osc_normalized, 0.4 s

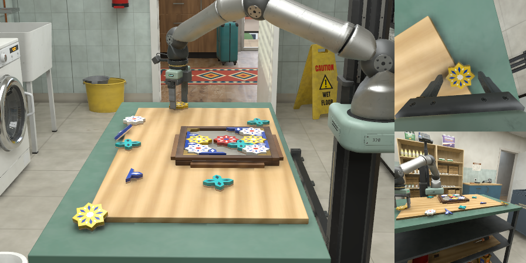R -263 -596 35, 0 0 -100, -93 36 0, 86. Camera 1588 -478 529, -95 -3 -31, -3 100 -1

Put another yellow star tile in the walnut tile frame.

[0.000, 0.000, -0.010, 0.000, 0.000, 0.000, 0.17]
